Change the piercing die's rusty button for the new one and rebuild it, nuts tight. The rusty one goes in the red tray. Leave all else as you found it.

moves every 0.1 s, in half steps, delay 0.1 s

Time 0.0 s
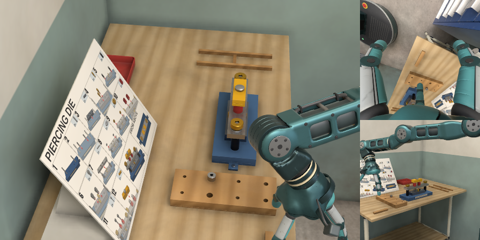C541 R556722420500600500402500520148t500416653i573542653m427542653e598644442

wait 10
R500496500
R500486500e500486500
R500472500e500474500
R500460500e500460500
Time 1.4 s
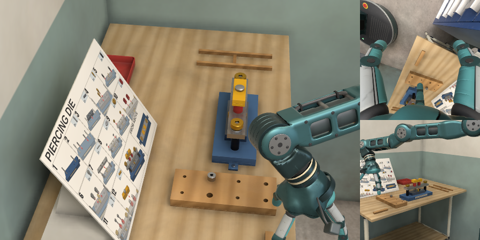C541 R555719420500600500402500520148t500416653i573542653m427542653e598641442

R501450502e497442500
R500448500e497440500
R500456500e500452500
R502462499e500462500
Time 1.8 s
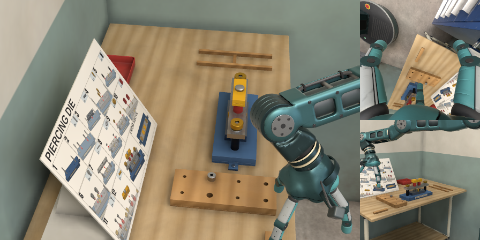C541 R555709420500600500402500520148t500416653i573542653m427542653e598630442

R500462500e500464500
R500464500e500464500
R501466502e500464500
R501464502e500464500
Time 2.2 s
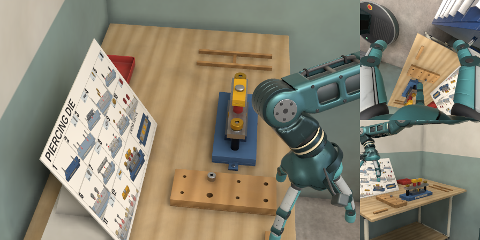C541 R555701420500600500402500520148t500416653i573542653m427542653e598622442

R500458500e500458500
R500458500e500458500
R500460500e500460500
R500462500e500462500
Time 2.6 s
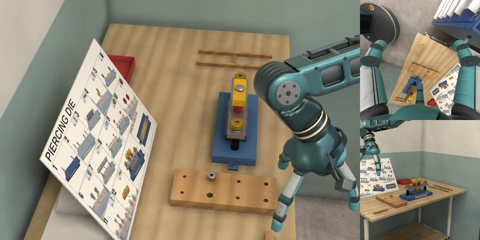C541 R555693420500600500402500520148t500416653i573542653m427542653e598614442

R500464500e500464500
R500464500e500466500
R500468500e503472500
R500478500e503488500
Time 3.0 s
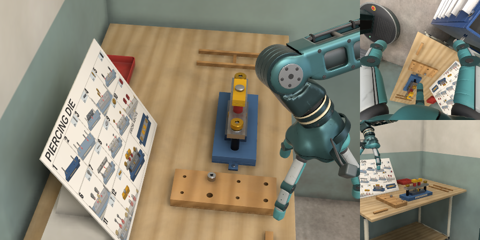C541 R555685420500600500402500520148t500416653i573542653m427542653e598607442

Re504500502
hold
R500500500
hold
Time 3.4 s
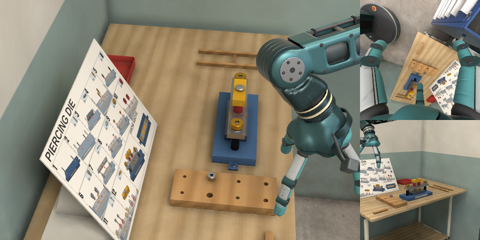C541 R556685420500600500402500520148t500416653i573542653m427542653e598607442

hold
R463510490497512520500t500504500i497498500m503498500
R429524487496526535500t500509500i492495500m508495500
R434532503503538532500t500512500i490494500m510494500
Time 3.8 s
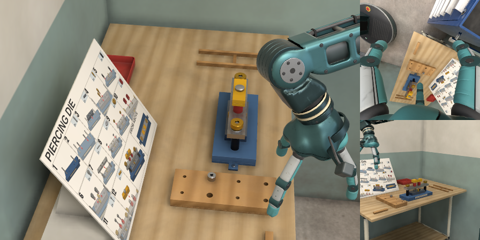C541 R548687418488599499405489528142t500420653i569540653m431540653e598607442

R465524513506528515500t500510500i491495500m509495500
R489510508503512505500t500507500i491495500m509495500
Rt500505500i491495500m509495500
Rt500505500i491495500m509495500
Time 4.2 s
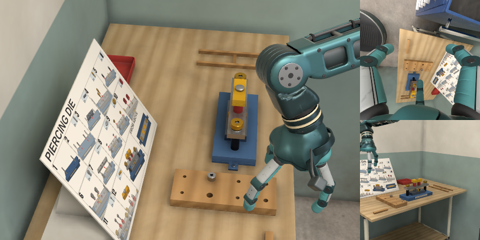C541 R544690420482598504410482539116t500432653i557533653m443533653e598608443

Rt500506500i491495500m509495500
R500498500t500507500i490495500m510495500
Rt500508500i490494500m510494500
Rt500508500i490494500m510494500
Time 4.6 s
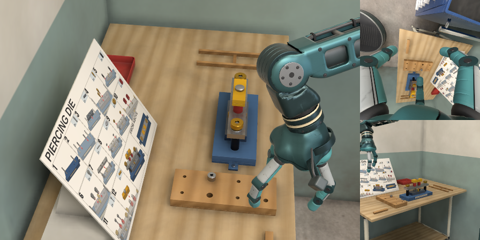C541 R544690420481598504410481539093t500440653i546526653m454526653e598608443

Rt500508500i496498500m504498500
Rt500508500i496497500m504497500
Rt500508500i497498500m503498500
Rt500502499i495497499m505497499
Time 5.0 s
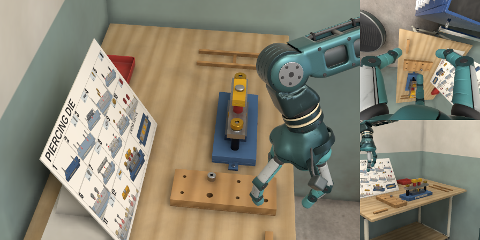C541 R544690420481598504410481539077t500451653i539523653m461523653e598608443

Rt500514498i481489495m519489495
Rt500504500i499500500m501500500
R500502503501502502500t500509499i493496499m507496499
R495506506504506502500t500498501i509505502m491505502
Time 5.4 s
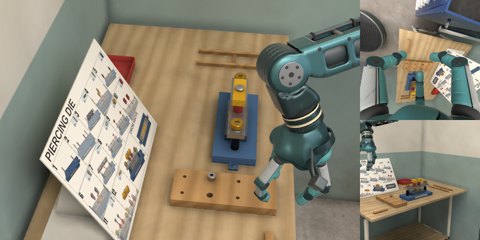C541 R544690420481598504410481539059t500459652i531518652m469518652e598607443

R491512511505514504500
R488520518508522504500
R481524526510530507500
R482532533511538509500t500499500e509550509
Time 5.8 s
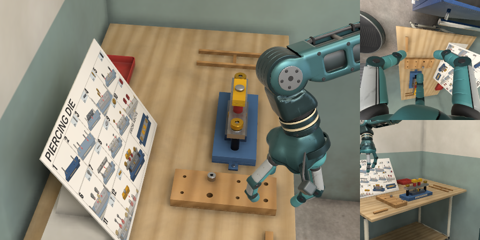C541 R541694424479597512417476551069t500457653i537521653m463521653e599613444

R482534537513546511500e513554511
R486538542514552512500e517564513
R491540543512558513500e521574512
R499540543509564513500
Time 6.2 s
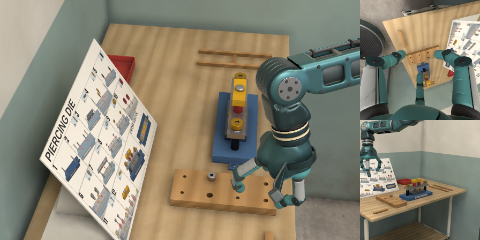C541 R539701433479593529443464574070t500457653i537522653m463522653e602626446

R509540543508570514500
R517540542503574515500
R527542537499576516500
R533538533496576515500
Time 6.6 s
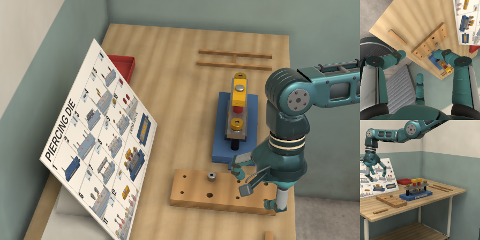C541 R542709441489591540491459591070t500457653i537522653m463522653e611643450

R540534525490578514500
R546530519486576515500
R548528512482572513500
R547522508479570512500
